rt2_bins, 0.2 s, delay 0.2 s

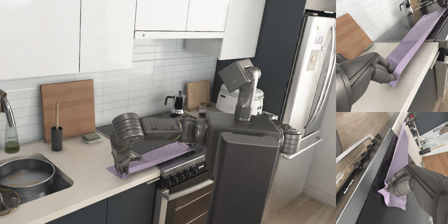R 542 110 946, 28 6 -96, -47 88 -9, 0, tips 13 34 104, 18 47 106, 4 44 105, -11 39 102, -24 40 92. L 201 449 942, 20 -18 -96, -95 -29 -15, 0, tips 12 -34 105, 18 -42 106, 4 -40 106, -11 -38 102, -24 -40 91. Camera -1170 345 1739, 94 -4 -33, 0 -99 11

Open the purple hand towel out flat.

0 128 126 126 130 129 128 255 128 120 130 128 135 129 128 135 129 128 134 128 127 135 128 126 127 126 127 125 126 255 128 138 130 129 119 130 128 119 130 127 119 129 127 121 129
